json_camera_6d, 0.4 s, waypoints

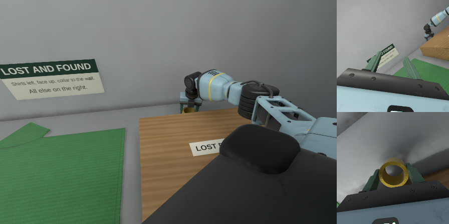R 113 -2 865, -3 68 73, 100 8 -4, 70. L -456 175 186, 23 -71 66, 71 59 39, 61. Base. Head -40 40. Camera 616, 0 -76 -65
{"right": {"position": [0.113, -0.002, 0.865], "rotation": [0.085, -0.729, 0.679, 0.996, 0.081, -0.038], "gripper": 0.070}, "left": {"position": [-0.456, 0.175, 0.186], "rotation": [0.669, -0.379, -0.640, 0.707, 0.590, 0.389], "gripper": 0.061}, "base": [0.000, 0.000, 0.000], "head": [-0.698, 0.701]}

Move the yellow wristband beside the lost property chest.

{"right": {"position": [0.115, -0.072, 0.803], "rotation": [0.077, -0.726, 0.683, 0.997, 0.076, -0.032], "gripper": 0.068}, "left": {"position": [-0.455, 0.176, 0.185], "rotation": [0.669, -0.378, -0.640, 0.707, 0.590, 0.390], "gripper": 0.061}, "base": [0.000, 0.000, 0.000], "head": [-0.698, 0.701]}
